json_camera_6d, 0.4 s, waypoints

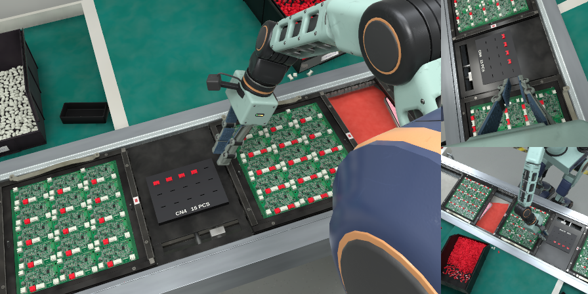R 6 9 1035, -35 68 64, -31 -73 61, 22. Base. Camera 898, -6 -62 -78
{"arm": {"position": [0.006, 0.009, 1.035], "rotation": [-0.886, -0.013, -0.464, -0.308, -0.731, 0.609], "gripper": 0.022}, "base": [0.000, 0.000, 0.000]}

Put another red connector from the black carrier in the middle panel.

{"arm": {"position": [-0.058, 0.033, 1.029], "rotation": [-0.886, -0.012, -0.463, -0.308, -0.731, 0.609], "gripper": 0.022}, "base": [0.000, 0.000, 0.000]}
